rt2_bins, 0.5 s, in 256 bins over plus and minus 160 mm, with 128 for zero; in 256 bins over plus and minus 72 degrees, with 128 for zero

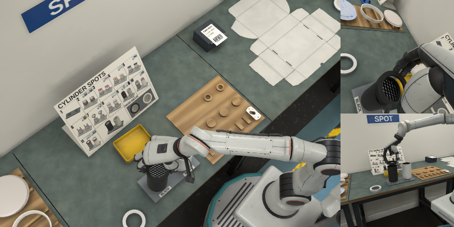R 504 327 193, -1 -1 -100, 83 55 -2, 83, tips 22 13 177, 34 118 178, 9 118 178, -15 61 79, -31 60 72. Base. Camera 214 678 1566, 26 -36 -89, -76 -65 4

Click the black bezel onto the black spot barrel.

0 127 132 115 121 122 128 127 128 128 128 128 128 128 128 128 128 128 128 128 128 128 128 128 128 128
